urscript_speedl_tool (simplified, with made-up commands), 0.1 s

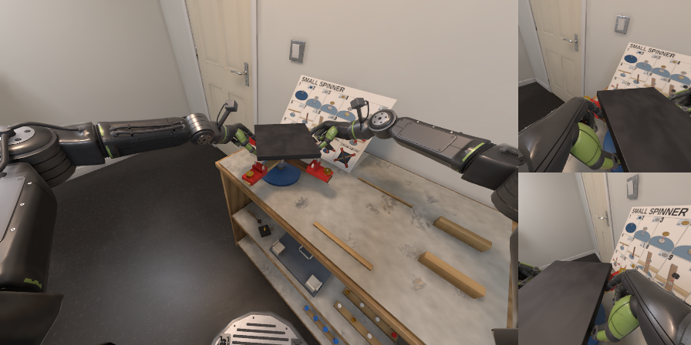R 192 360 536, -72 70 -4, -6 -1 100, 45, tips 15 6 124, 15 88 126, 6 44 73, -10 41 65, -21 39 59. L -17 359 522, 70 71 5, 6 0 -100, 48, tips 16 -3 125, 15 -89 126, 6 -44 74, -10 -40 66, -21 -39 60. Base. Head 3 44. Camera 512, 0 69 72, 100 0 0

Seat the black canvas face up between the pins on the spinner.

right: speedl(in_tool([-0.024, -0.007, 0.028, 0.00, 0.00, 0.00]), a=5)
right: rq_move(135)
right: set_thumb([0.000, 0.000, 0.000])
right: set_index([0.000, 0.000, 0.000])
right: set_middle([0.000, 0.000, 0.000])
right: set_ring([0.000, 0.000, 0.000])
right: set_little([0.000, 0.000, 0.000])
left: speedl(in_tool([-0.026, -0.005, 0.036, 0.00, 0.00, 0.00]), a=5)
left: rq_move(129)
left: set_thumb([0.000, 0.000, 0.000])
left: set_index([0.000, 0.000, 0.000])
left: set_middle([0.000, 0.000, 0.000])
left: set_ring([0.000, 0.000, 0.000])
left: set_little([0.000, 0.000, 0.000])
set_base([0.000, 0.000, 0.00])
set_head([0.00, 0.00])
